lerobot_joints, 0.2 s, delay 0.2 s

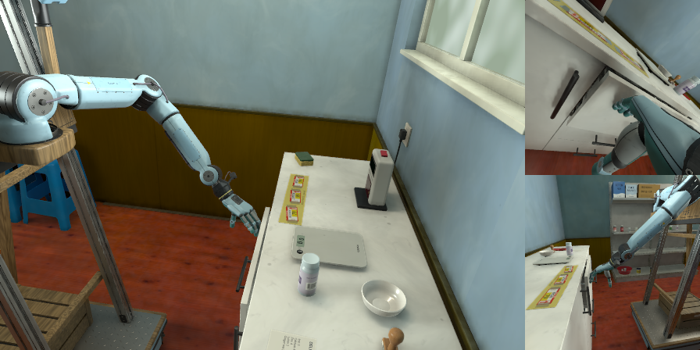R joints -75 95 -45 91 -113 1 -150, 734 244 137, 16 -6 -99, 93 -34 17, 96, tips 15 -12 123, 22 106 124, 4 107 125, -12 106 122, -28 104 102. Torso joints 785. Camera 913 -879 925, -10 89 -44, 99 14 6
{"j1.pos": -75.0, "j2.pos": 95.3, "j3.pos": -45.3, "j4.pos": 90.6, "j5.pos": -112.6, "j6.pos": 1.3, "j7.pos": -150.3, "grip.pos": 100, "thumb_x.pos": 14.7, "thumb_y.pos": -11.7, "thumb_z.pos": 122.7, "index_x.pos": 21.7, "index_y.pos": 105.5, "index_z.pos": 123.9, "middle_x.pos": 4.3, "middle_y.pos": 107.1, "middle_z.pos": 124.8, "ring_x.pos": -12.5, "ring_y.pos": 106.4, "ring_z.pos": 122.0, "little_x.pos": -28.4, "little_y.pos": 104.4, "little_z.pos": 102.2, "t1.pos": 785.2}

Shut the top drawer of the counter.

{"j1.pos": -73.0, "j2.pos": 98.9, "j3.pos": -50.6, "j4.pos": 84.6, "j5.pos": -112.1, "j6.pos": -3.7, "j7.pos": -149.2, "grip.pos": 100, "thumb_x.pos": 14.8, "thumb_y.pos": -11.8, "thumb_z.pos": 122.7, "index_x.pos": 21.5, "index_y.pos": 102.2, "index_z.pos": 125.2, "middle_x.pos": 4.5, "middle_y.pos": 106.8, "middle_z.pos": 124.8, "ring_x.pos": -12.4, "ring_y.pos": 106.4, "ring_z.pos": 122.1, "little_x.pos": -28.4, "little_y.pos": 104.6, "little_z.pos": 102.3, "t1.pos": 785.2}
